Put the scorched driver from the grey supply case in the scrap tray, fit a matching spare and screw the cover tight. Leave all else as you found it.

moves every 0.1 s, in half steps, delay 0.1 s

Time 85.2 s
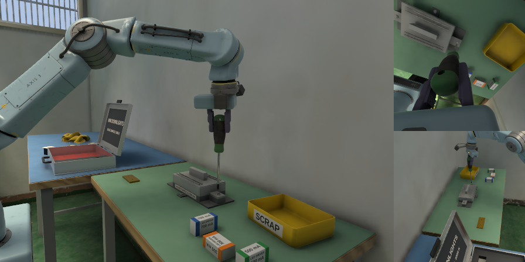C507 R520518416507598518594500465031e435464414

R500514500
R500516502500496500500
R500510502500476500500
R499508506500452500500
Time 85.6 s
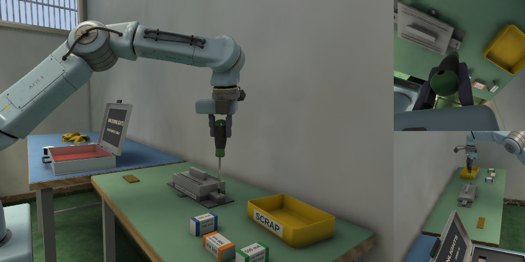C507 R520521417507598518594500466031e436464414

R501508510500424502500
R498508512500404502500
R496508512500396502500
R494508513500396500500
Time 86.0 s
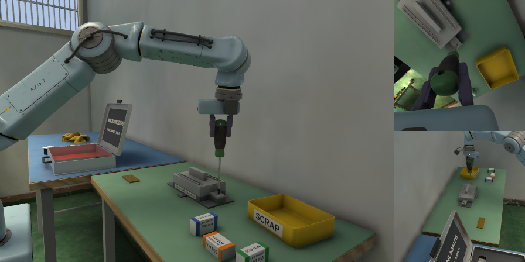C507 R520521419496598519598500518031e441467409

R492508511500396500500
R491506509502396500500
R489506506502396498500
R487506504502394498500
